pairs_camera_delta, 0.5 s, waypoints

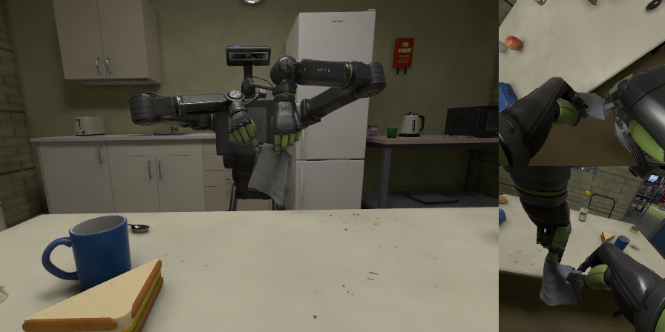R 23 -51 671, 42 91 -6, -21 4 -98, 0, tips 15 39 125, 18 54 126, 6 45 62, -10 43 56, -22 42 51. L 85 -44 652, 2 81 59, 0 -59 81, 0, tips 10 -37 124, 17 -49 125, 7 -45 63, -10 -43 55, -22 -42 51. Camera 989, -2 -98 -18

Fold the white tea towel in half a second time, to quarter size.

R: position x=+3 y=+61 z=+19 rotation rx=+3.1 ry=-1.3 rz=-1.9 thumb thumb_x=+0 thumb_y=+16 thumb_z=-6 index index_x=+2 index_y=-15 index_z=-6 middle middle_x=+0 middle_y=-1 middle_z=+1 ring ring_x=+0 ring_y=+0 ring_z=+0 little little_x=+0 little_y=-1 little_z=+1 | L: position x=+3 y=+62 z=+20 rotation rx=+0.7 ry=-0.1 rz=+0.2 grip=+1 thumb thumb_x=+7 thumb_y=-17 thumb_z=-5 index index_x=+2 index_y=+15 index_z=-6 middle middle_x=+0 middle_y=+0 middle_z=+0 ring ring_x=+0 ring_y=+0 ring_z=+0 little little_x=+1 little_y=+1 little_z=+1
